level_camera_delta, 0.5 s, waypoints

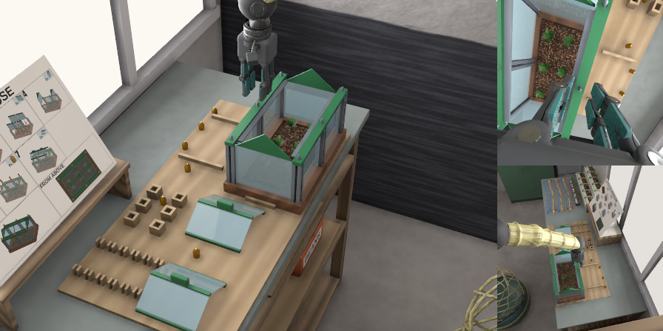R 13 961 1417, 0 100 0, -90 0 44, 31. Camera 1188, 0 65 76, 100 1 0

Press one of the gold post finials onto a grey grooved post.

R459495397500534500493
